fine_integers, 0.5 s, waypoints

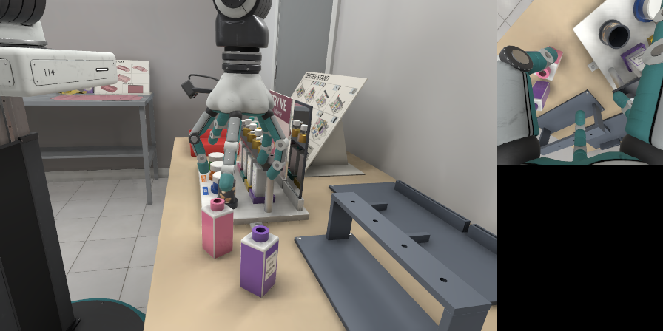R 526 -121 132, 0 0 -100, 97 25 0, 101, tips 0 -59 147, 113 -37 129, 38 46 146, -34 47 147, -111 -36 130. Base. Camera 568 -597 299, -5 94 -33, 100 7 3
52552,-12087,13214,19167,24854,42,10140,0,-5857,14705,11307,-3660,12890,3761,4644,14632,-3374,4690,14682,-11148,-3628,13047,0,0,0

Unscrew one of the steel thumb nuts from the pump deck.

56272,-10426,13332,19176,24836,-7,10104,0,-5852,14656,11292,-3659,12903,3473,4878,14663,-3387,4723,14684,-11373,-3735,12813,5,-15,-4
